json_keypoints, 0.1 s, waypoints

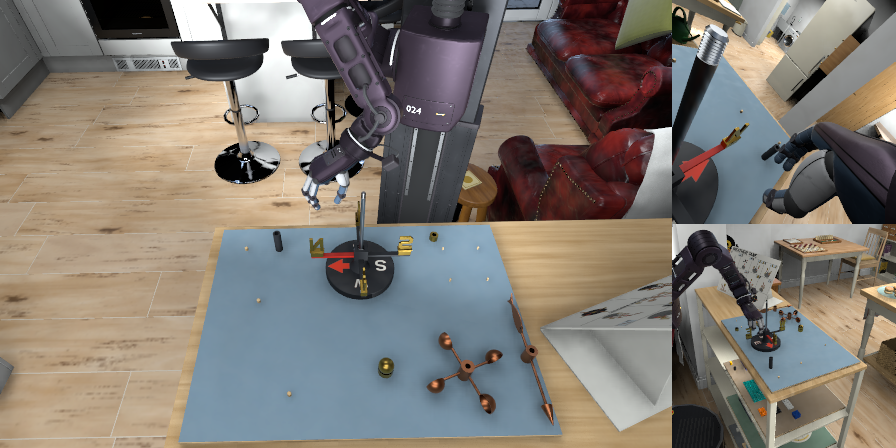R 445 -130 140, 4 -5 -100, 56 -83 7, 29, tips 13 19 104, 20 60 106, 6 60 105, -8 33 54, -18 34 48. Base. Camera 988 86 721, -63 -23 -74, -33 94 -1
{"arm": {"points": [440.3, -123.2, 259.3, 431.1, -109.5, 138.0, 458.4, -149.8, 141.2], "thumb": [13.1, 18.7, 104.3], "index": [20.4, 60.2, 105.7], "middle": [5.6, 59.9, 105.0], "ring": [-8.3, 32.9, 54.1], "little": [-18.3, 33.6, 48.2]}, "base": [0.0, 0.0, 0.000]}

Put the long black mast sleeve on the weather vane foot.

{"arm": {"points": [492.1, -208.1, 229.6, 471.5, -195.7, 109.4, 514.9, -220.4, 109.8], "thumb": [13.2, 17.0, 104.3], "index": [20.4, 60.2, 105.6], "middle": [5.7, 60.7, 105.1], "ring": [-8.3, 33.4, 54.9], "little": [-18.3, 33.6, 49.2]}, "base": [0.1, 0.0, -0.001]}
